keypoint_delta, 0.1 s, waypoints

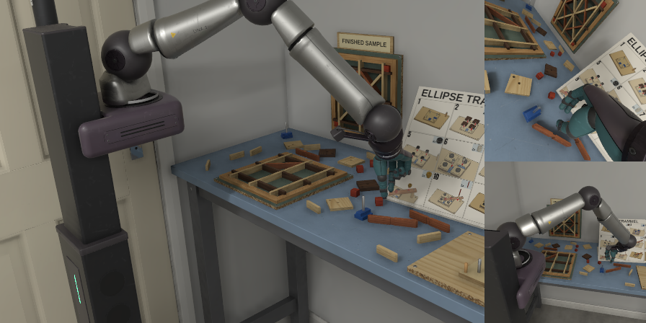R 292 552 1220, 2 100 5, 40 -5 91, 20, tips 15 30 125, 24 65 125, 7 65 126, -10 40 66, -21 39 60. Base. Camera 1508, -3 35 94, 100 8 0

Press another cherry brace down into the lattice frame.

R506518470498500495501500503t500500500i500500500m500501501r500500499l500500500 B500499500
